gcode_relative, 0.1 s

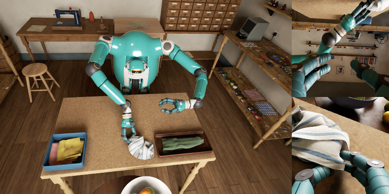R 643 -49 26, 73 11 -67, 37 -89 25, 0, tips 0 -5 143, 12 6 145, -12 7 145. L 508 156 203, 8 -99 -7, 100 8 0, 35, tips 0 27 146, 12 -25 147, -12 -26 147. Base. Camera 1248 -50 1000, -72 9 -69, 6 100 7

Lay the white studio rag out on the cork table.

T1 G91 G1 X-1.8 Y-1.9 Z4.9 A-0.4 B0.5 C0.2 S0.0
T2 G91 G1 X0.0 Y0.0 Z0.0 A0.0 B0.0 C0.0 S35.3
